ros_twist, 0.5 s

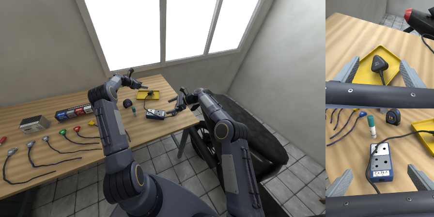R 555 261 120, -29 78 -55, 94 34 -1, 106. L 659 544 145, 77 -32 -55, -38 -92 0, 77. Camera 45 40 672, 61 33 -72, 47 -88 0

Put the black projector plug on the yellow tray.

finished: true
